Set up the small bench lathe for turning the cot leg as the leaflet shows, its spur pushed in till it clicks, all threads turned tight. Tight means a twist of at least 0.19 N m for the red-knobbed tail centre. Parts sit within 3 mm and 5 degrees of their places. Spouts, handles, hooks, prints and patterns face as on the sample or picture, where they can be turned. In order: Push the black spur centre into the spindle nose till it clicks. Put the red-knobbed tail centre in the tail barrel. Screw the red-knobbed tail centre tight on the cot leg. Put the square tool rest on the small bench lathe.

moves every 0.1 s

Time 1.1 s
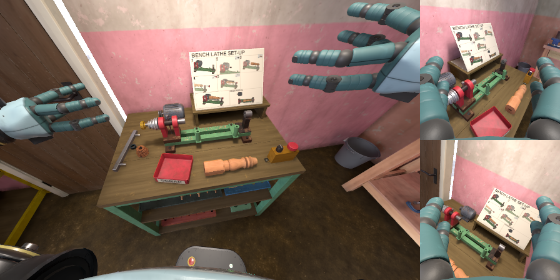C548 R548517315440507580574467559112t519434631i519566631m481566631r481434631e629563239 L432546320569508572572489432112t519566631i519434631m481434631r481566631e396603235 E505548

R500500499 L500499499
B500497504
B501489514
R501499498 B503478527
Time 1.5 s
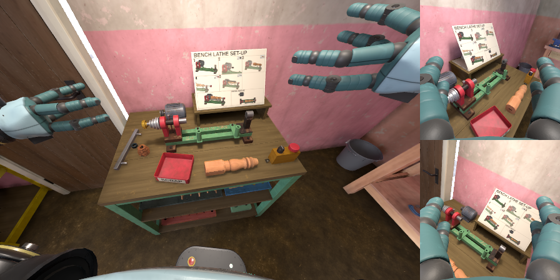C548 R548517316439507579573467559112t519434631i519566631m481566631r481434631e630563240 L432546320569508572573489432112t519566631i519434631m481434631r481566631e397602236 E505548

B505466541
L506499499 B506456553
B507448563
B509443571
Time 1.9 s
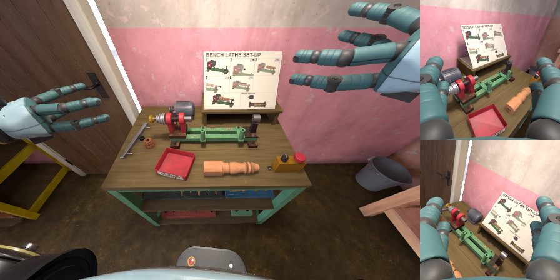C548 R549518314438507578573468560112t519434631i519566631m481566631r481434631e629565237 L433547317568508573574489433112t519566631i519434631m481434631r481566631e396604234 E505548

B510439576
B511437578
B510437577
B510440574
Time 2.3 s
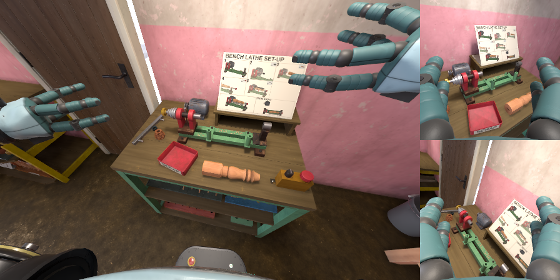C547 R547516317440507580574467559112t519434631i519566631m481566631r481434631e625563238 L431546322569508572572489432112t519566631i519434631m481434631r481566631e393602240 E505548

B509445569
B508451560
B505459550
B504470538
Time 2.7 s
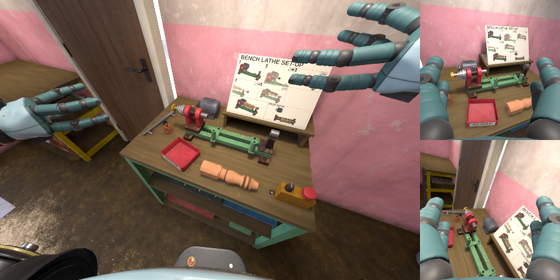C548 R551513316439507579573468560112t519434631i519566631m481566631r481434631e631559239 L435542320568509573573489433112t519566631i519434631m481434631r481566631e398598235 E505548

B502481524
B501492510
hold
hold
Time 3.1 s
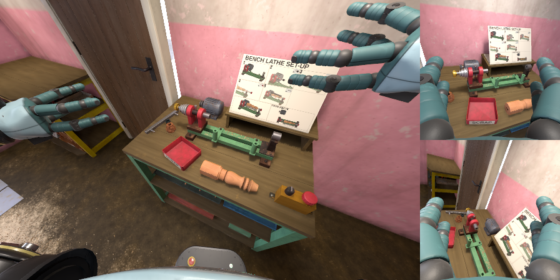C549 R546516313441507581575467557112t519434631i519566631m481566631r481434631e626562236 L430545320570508571571489431112t519566631i519434631m481434631r481566631e393602235 E505548

hold
hold
hold
E492500
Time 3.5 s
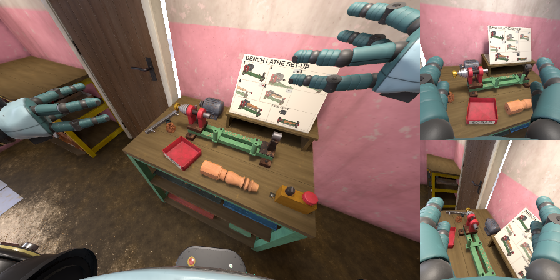C549 R547516313441507581575468558112t519434631i519566631m481566631r481434631e626562236 L431545320570508571571489431112t519566631i519434631m481434631r481566631e394602235 E505548

E469502
E440503
E421504
E423504
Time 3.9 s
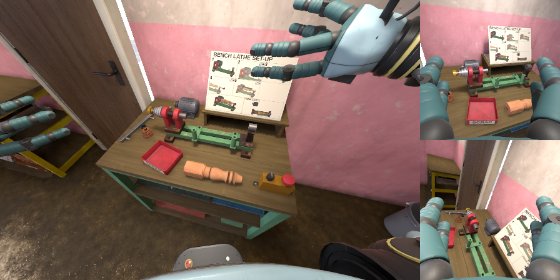C548 R525518321426507567562467572112t519434631i519566631m481566631r481434631e619564262 L410547304554508584584489447112t519566631i519434631m481434631r481566631e391604214 E492549

E447503
hold
hold
hold
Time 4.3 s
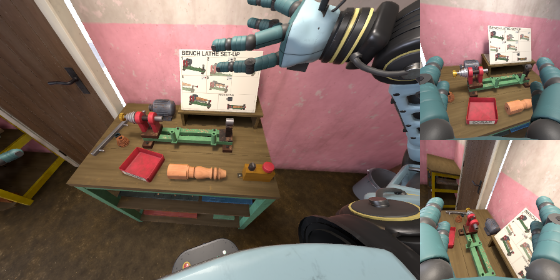C550 R511514326415507553548467582112t519434631i519566631m481566631r481434631e614560285 L401543289538508592592489463112t519566631i519434631m481434631r481566631e399600196 E484549

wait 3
R501501499498501500500t500506500i500494500m500494500r500506500
R502502498495502501500t500512500i500488500m500488500r500512500
R503504498491503501500t500511500
R504507498487504501500t500511500i500489500m500489500r500511500
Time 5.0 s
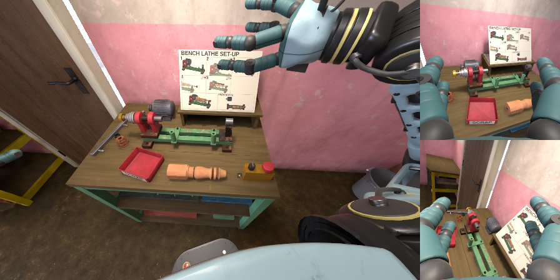C550 R511515326416509553549471582095t519445631i519556632m481556632r481444632e614560285 L401543288538508592592489463112t519566631i519434631m481434631r481566631e399600196 E484549

R504509498483505502500t500511500i500489500m500489500r500511500
R505512498479507502500t500511500i500489500m500489500r500511500
R506513498477508503500t500511500i500490500m500490500r500510500
R507514498476509503500t500511500i500490500m500490500r500510500
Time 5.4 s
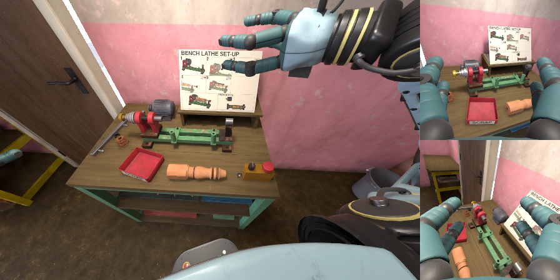C550 R513518326419518556555489583070t519458631i519544632m481544632r481456632e616556283 L401543288538508592592489463112t519566631i519434631m481434631r481566631e399600196 E484549

R508514498476509503500t500511500i500489500m500489500r500511500
R508514498476509504500t500512500i500489500m500489500r500511500
R508515498476510504500t500505499i500489499m500489499r500511499
R508516498476510504500t500505499i500495499m500495499r500505499
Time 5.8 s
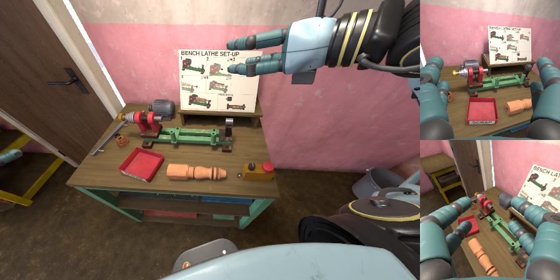C550 R515523326424530557562512577045t519471631i519532631m481532631r481468631e617553281 L401543288538508592592489463112t519566631i519434631m481434631r481566631e399600196 E484549

R509516499476511505500t500503500i500494500m500494500r500506500
R509517499476511505500t500508499i500490498m500490498r500510498
R510517499477512505500t500501500i500497500m500497500r500503500
R510518499477512505500
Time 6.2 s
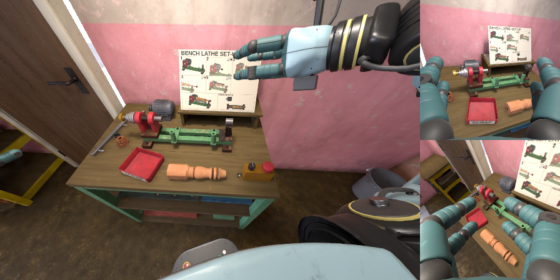C550 R518529326428541557570534563032t519476630i519524630m481524630r481476630e617551280 L401543288538508592592489463112t519566631i519434631m481434631r481566631e399600196 E484549

R511518498478512506500
R511519498478512506500
R511520498478512506500
R512520499478513506500
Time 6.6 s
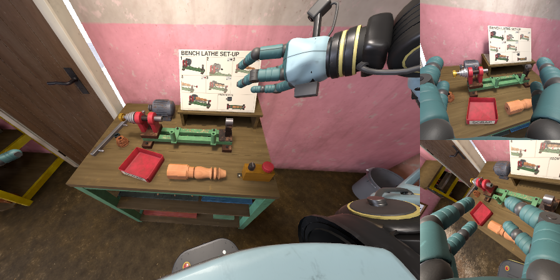C550 R521535326433550555574552544036t519474631i519526631m481526631r481474631e616555282 L401543288538508592592489463112t519566631i519434631m481434631r481566631e399600196 E484549

R512521499478513506500
R513521499478514507500
R513522498478514507500
R514523498479514507500
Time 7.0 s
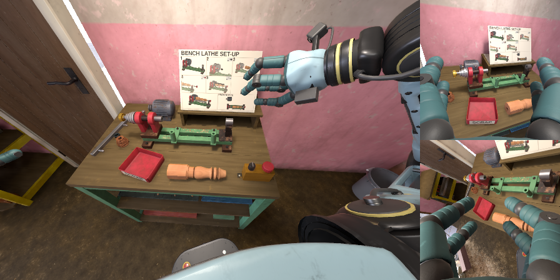C550 R525542326436558551574565519036t519474631i519526631m481526631r481474631e615561283 L401543288538508592592489463112t519566631i519434631m481434631r481566631e399600196 E484549

R514523498479514507500
R515524498479514507500
R515525498479514507500
R516526498479515507500
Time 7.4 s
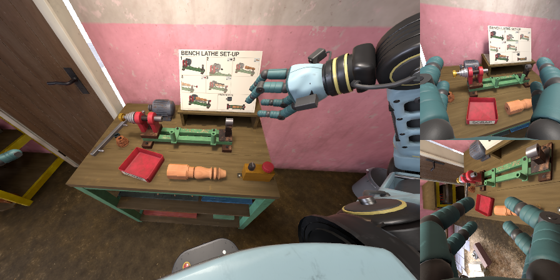C550 R529549325439564546569572493036t519474631i519526631m481526631r481474631e612570283 L401543288538508592592489463112t519566631i519434631m481434631r481566631e399600196 E484549

R516527498479515507500
R516527498479515507500
R517528498479515507500
R517528498480514507500
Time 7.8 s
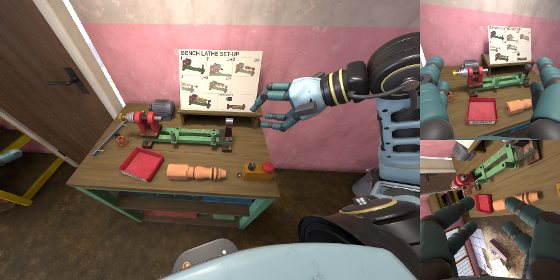C550 R534558325440569541560572466036t519474631i519526631m481526631r481474631e610579281 L401543288538508592592489463112t519566631i519434631m481434631r481566631e399600196 E484549

R518529497480515507500
R518530497480515507500
R518531497479515507500e498519474
R518532497479514507500e501516470
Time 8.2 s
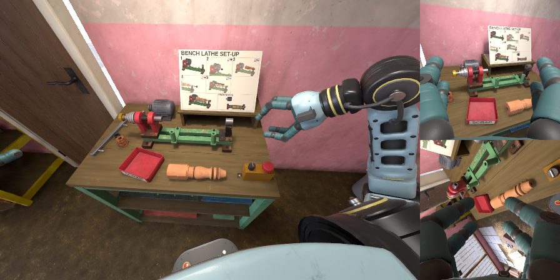C550 R539567325440572535547567442036t519474631i519526631m481526631r481474631e607588275 L401543288538508592592489463112t519566631i519434631m481434631r481566631e399600196 E484549

R518533496479514507500
R519534496479514507500e500513468
R518535496479515507500e501509467
R517536497479515507500
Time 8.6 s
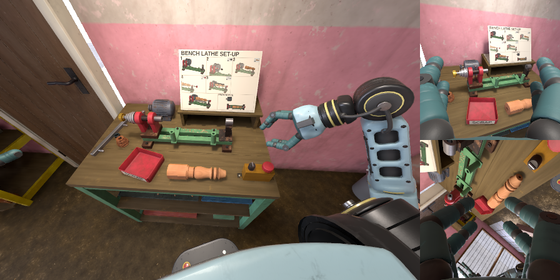C550 R545578324439574527532554422036t519474631i519526631m481526631r481474631e607593265 L401543288538508592592489463112t519566631i519434631m481434631r481566631e399600196 E484549

R516537496479514506500
R515537496479514506500
R513538496478513506500
R510539497478513506500
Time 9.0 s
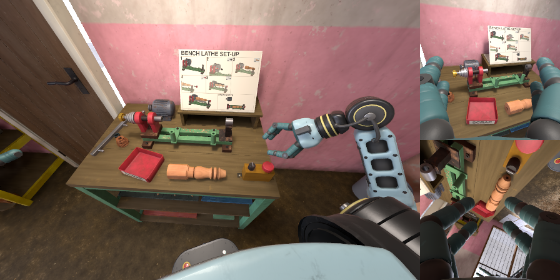C550 R550589323437575519516537408036t519474631i519526631m481526631r481474631e606596257 L401543288538508592592489463112t519566631i519434631m481434631r481566631e399600196 E484549

R506540497478512506500
R502539498478512506500
R498536498480511505500
R495531499482509504500
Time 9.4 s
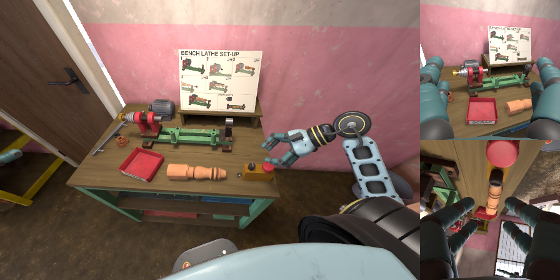C550 R551602322434574510502514401036t519474631i519526631m481526631r481474631e604598252 L401543288538508592592489463112t519566631i519434631m481434631r481566631e399600196 E484549

R494524499486507503500
R494517499490505502500
R496510499494503501500
hold
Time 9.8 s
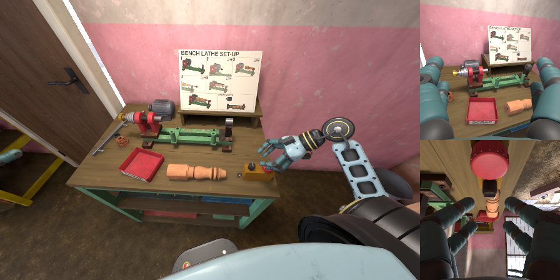C550 R549608322432573504495501400036t519474631i519526631m481526631r481474631e604598252 L401543288538508592592489463112t519566631i519434631m481434631r481566631e399600196 E484549

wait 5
R500499499
hold
hold
R497502499
R494506500
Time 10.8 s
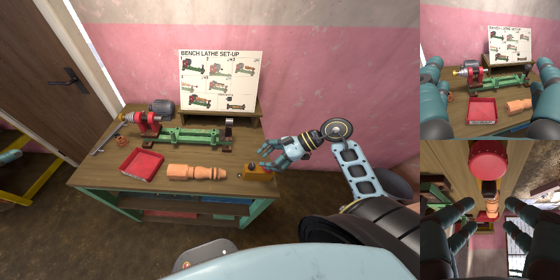C550 R548608322432573504495500400036t519474631i519526631m481526631r481474631e604598252 L401543288538508592592489463112t519566631i519434631m481434631r481566631e399600196 E484549

R489512501
R485516501
R482519501
R481520501
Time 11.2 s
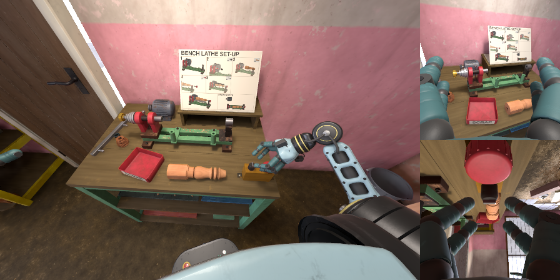C550 R544613322432573503495500400036t519474631i519526631m481526631r481474631e603599252 L401543288538508592592489463112t519566631i519434631m481434631r481566631e399600196 E484549

R483518501
R486516500
R489512500
R493508500
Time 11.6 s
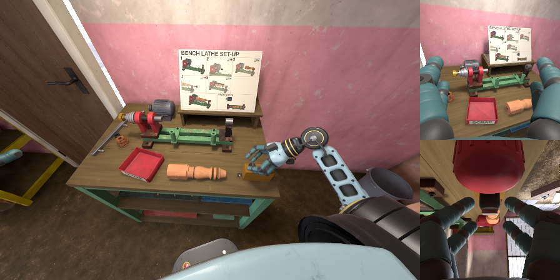C550 R539618323432573503495500400036t519474631i519526631m481526631r481474631e602600252 L401543288538508592592489463112t519566631i519434631m481434631r481566631e399600196 E484549

R496504500
R498502499
hold
hold
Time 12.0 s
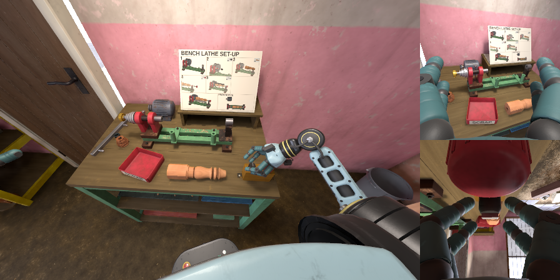C550 R538619323432573504495500400036t519474631i519526631m481526631r481474631e601600252 L401543288538508592592489463112t519566631i519434631m481434631r481566631e399600196 E484549

hold
Rt500511500i500488500m500488500r500512500
hold
Rt500511500i500489500m500489500r500511500
Rt500507497i500488495m500490496r500510496
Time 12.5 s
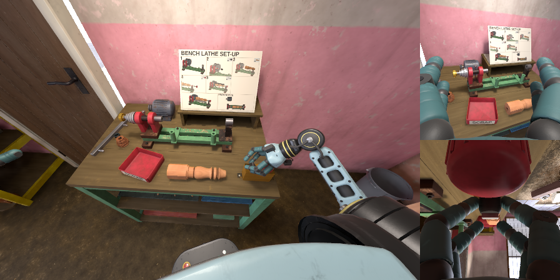C550 R538619323432573504495500400023t519481632i519520632m481516631r481484631e601600252 L401543288538508592592489463112t519566631i519434631m481434631r481566631e399600196 E484549

Rt500518491i500471484m500476486r500524486
Rt500528484i500457471m500465474r500535474
Rt500528484i500458471m500471478r500529478
Rt500528486i500458473m500474482r500526482
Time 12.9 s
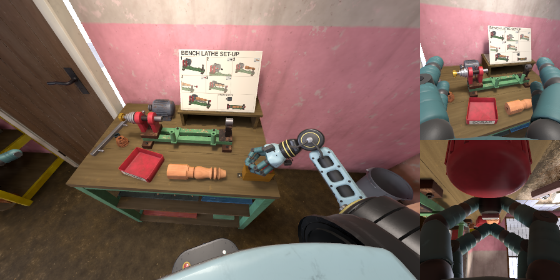C550 R538619323432573504495500400020t519482630i519518631m481505625r481495625e601601252 L401544288538508592592489463112t519566631i519434631m481434631r481566631e399600196 E484549

Rt500522490i500465480m500481489r500519489
Rt500516494i500473487m500489495r500511495
Rt500514496i500476490m500492497r500508497
hold
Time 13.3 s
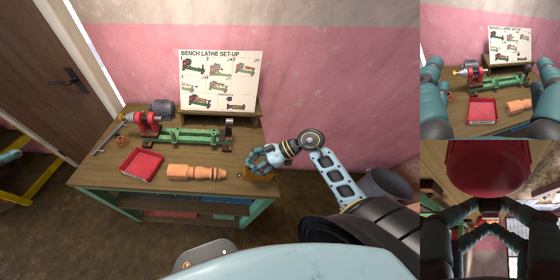C550 R538619323432573504495500400021t519481630i519519631m481506627r481494627e601601252 L401543288538508592592489463112t519566631i519434631m481434631r481566631e399600196 E484549

Rt500515495m500491496r500509496
hold
R501497499
R501494499
R500490499
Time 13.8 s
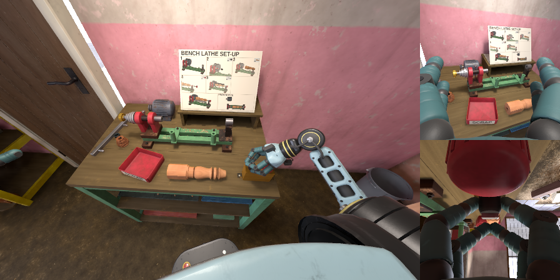C550 R538619323432573504495500400021t519481631i519519631m481506627r481494627e601600252 L401543288538508592592489463112t519566631i519434631m481434631r481566631e399600196 E484549

R500485499
R500480499501499500500
R500477500503497500500
R499476501507493500500t500518493i500472487m500487493r500513493
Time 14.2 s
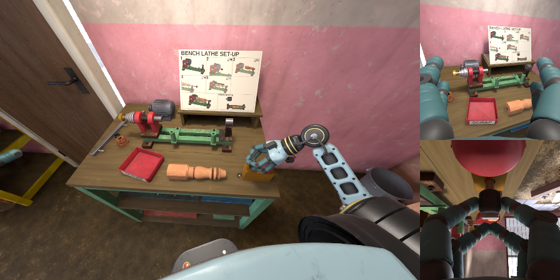C550 R538614323432573504496501400021t519481631i519519631m481506627r481494627e602600254 L401543288538508592592489463112t519566631i519434631m481434631r481566631e399600196 E484549

R498476501511489500500t500521491i500468483m500482490r500518490
R497477501514485499500t500524488i500464479m500479486r500521486
R496479502517483499500t500527487i500460475m500476483r500524483
R495480503518482499500t500529485i500457471m500473479r500527479
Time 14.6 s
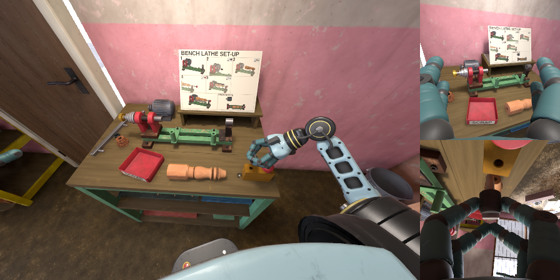C550 R537607323432573504509514401020t519482630i519519631m481505627r481495627e603598258 L401543288538508592592489463112t519566631i519434631m481434631r481566631e399600196 E484549

R493481504518481499500t500530484i500455469m500471478r500529478
R491482505519481499500
R489483506519481499500i500455468
R488484507519481499500
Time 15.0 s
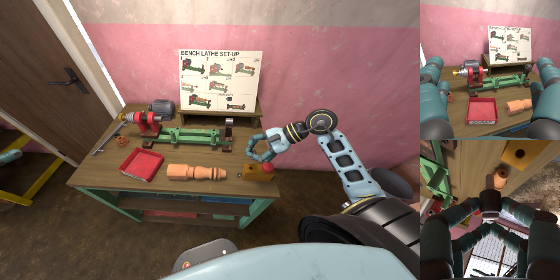C550 R535601325432573505529533410020t519483630i519519631m481505626r481495626e604596263 L401543288538508592592489463112t519566631i519434631m481434631r481566631e399600196 E484549

R487485508519481499500e498497520
R486486509518482499500
R484487510518482499500
R483488511519482499500
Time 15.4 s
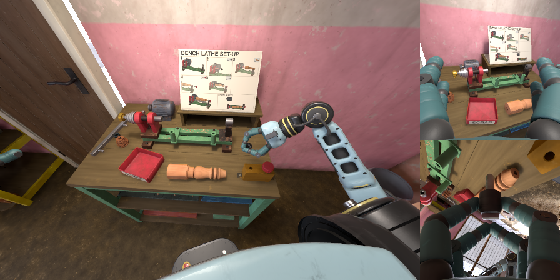C550 R530597328432573506546549426020t519483630i519519631m481505626r481495626e604595269 L401543288538508592592489463112t519566631i519434631m481434631r481566631e399600196 E484549

R482490512519481499500
R481491512519481500500
R479492513519481500500
R478493514519481499500
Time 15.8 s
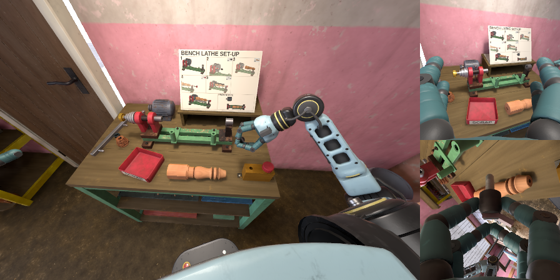C550 R524594332431572506559561448020t519483630i519519631m481505626r481495626e603593276 L401543288538508592592489463112t519566631i519434631m481434631r481566631e399600196 E484549

R477495515519482499500
R477496516519482499500
R476498516519482500500
R475499516519481499500
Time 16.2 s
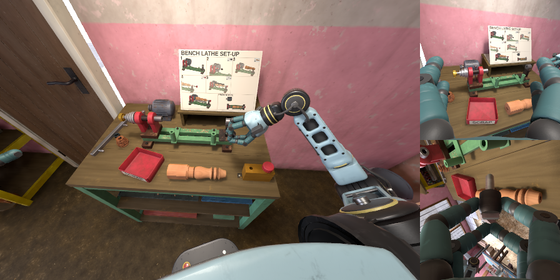C550 R517593337431572507568568474020t519483630i519519631m481505626r481495626e599592284 L401543288538508592592489463112t519566631i519434631m481434631r481566631e399600196 E484549

R474500517519481499500
R473501518519481499500
R472503519519482500500
R472505519519482500500
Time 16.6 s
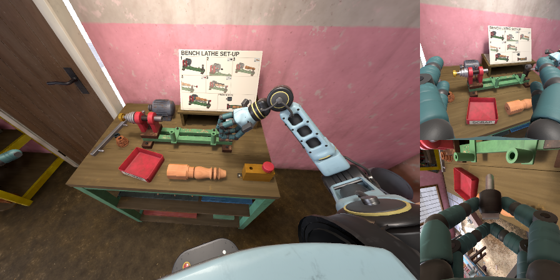C550 R508594342430571506571570502020t519483630i519519631m481505626r481495626e593592291 L401543288538508592592489463112t519566631i519434631m481434631r481566631e399600196 E484549

R471506519519482499500
R471507519519482499500
R470508519519481499500e472504517
R470509520519481499500
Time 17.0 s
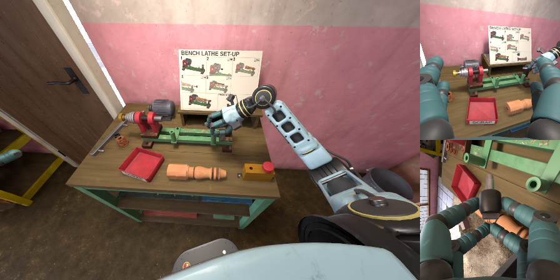C550 R499596349429570506569566530020t519483630i519519631m481505626r481495626e586592296 L401543288538508592592489463112t519566631i519434631m481434631r481566631e399600196 E484549

R469510520519481500500
R469511520519482500500
R470511520519482500500
R470512520519482499500
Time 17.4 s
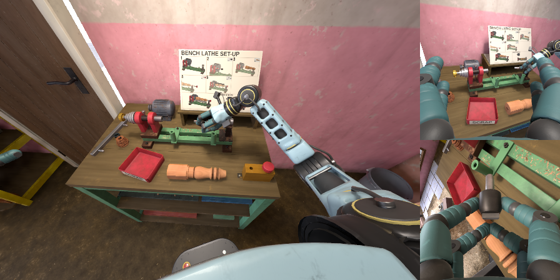C550 R490600355428570506560558555020t519483630i519519631m481505626r481495626e577593301 L401543288538508592592489463112t519566631i519434631m481434631r481566631e399600196 E484549

R470513520520482499500
R470513520520482499500
R470513520519482500500
R470513520519481500500
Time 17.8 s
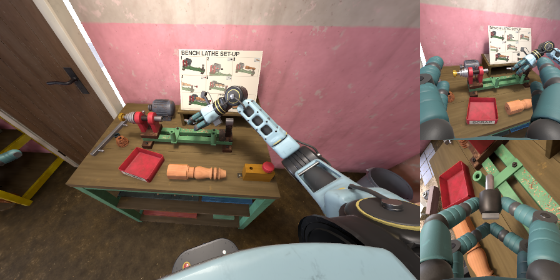C550 R480604361428569505547543577020t519483630i519519631m481505626r481495626e569591305 L401543288538508592592489463112t519566631i519434631m481434631r481566631e400600196 E484549

R470513520519481500500
R471512520519482499500
R472511520519482499500
R472510519519482499500
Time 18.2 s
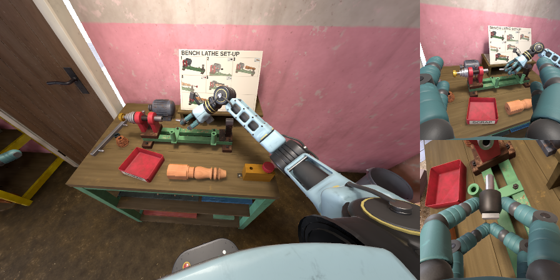C550 R471608368427569504530526592020t519483630i519519631m481505626r481495626e559588309 L401543288538508592592489463112t519566631i519434631m481434631r481566631e400600196 E484549

R473508518519482500500
R475507517519483500500
R479504514516485500500
R484503510512489500500
